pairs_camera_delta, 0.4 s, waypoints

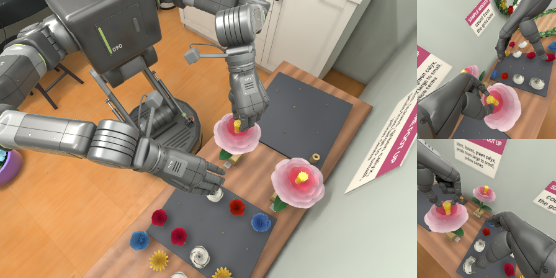R -23 63 558, 19 15 97, 90 37 -23, 96, tips 15 -12 123, 21 106 124, 4 106 125, -13 107 122, -28 104 102. L 78 -44 588, 1 46 89, -34 -83 43, 10, tips 15 -29 124, 16 -65 126, 7 -44 71, -10 -40 64, -22 -40 57. Base. Camera 747, -5 -46 -89

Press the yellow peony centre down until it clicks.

R: position x=+0 y=+0 z=+0 | L: position x=-1 y=-4 z=-10 rotation rx=+0.7 ry=+1.8 rz=-0.9 grip=-1 thumb thumb_x=+0 thumb_y=+0 thumb_z=+0 index index_x=+0 index_y=+0 index_z=+0 middle middle_x=+0 middle_y=+0 middle_z=+3 ring ring_x=+0 ring_y=+0 ring_z=+2 little little_x=+1 little_y=+0 little_z=+2 | base forward=+0 left=+0 turn_left=+0.0
